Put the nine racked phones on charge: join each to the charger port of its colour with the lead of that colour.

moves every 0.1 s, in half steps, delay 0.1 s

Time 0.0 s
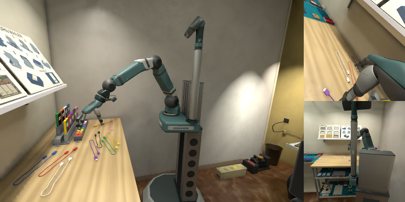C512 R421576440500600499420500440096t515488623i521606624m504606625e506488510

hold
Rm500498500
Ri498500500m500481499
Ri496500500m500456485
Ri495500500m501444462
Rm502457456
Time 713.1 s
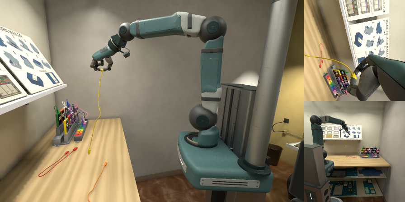C512 R436504446481581556405500468004t517533606i518560607m507545562e555463399

B515500500
B523500499
B520500500
hold
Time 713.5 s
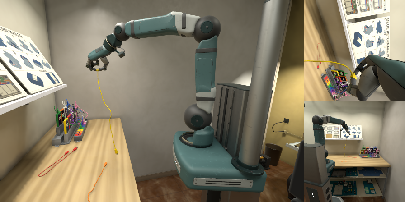C512 R427505446482581556405501468004t517533606i518560607m507545562e548463399

hold
hold
hold
hold
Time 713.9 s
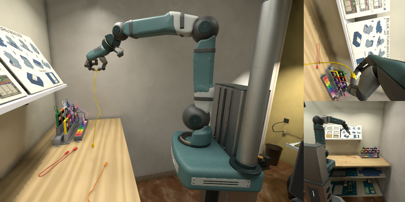C512 R428504446481581556405500468004t517533606i518560607m507545562e548463399

hold
hold
hold
hold
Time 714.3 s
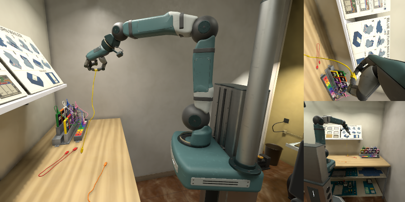C512 R428504446482581556405500468004t517533606i518560607m507545562e548463399

E499500
E484500
E455500
E421500
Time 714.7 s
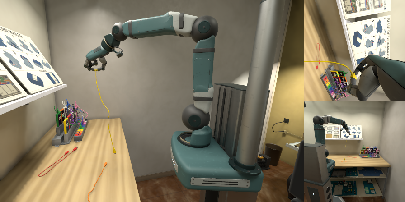C512 R428504446481581556405500468004t517533606i518560607m507545562e548463399

E390500
E370500
E363500
E372500
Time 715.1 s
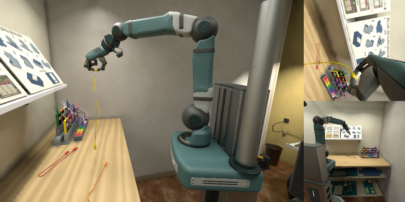C512 R428504446482581556405500468004t517533606i518560607m507545562e548463399

E395500
E430500
hold
hold
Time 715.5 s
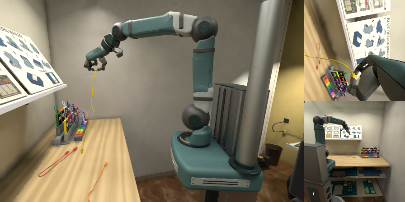C512 R428504446481581556405500468004t517533606i518560607m507545562e548463399

hold
hold
hold
hold
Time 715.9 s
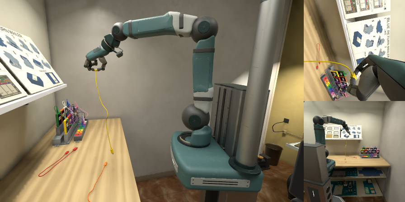C512 R428504446482581556405500468004t517533606i518560607m507545562e548463399

hold
R494500518500504500500
R487500538500506500500
R480502556500510500500
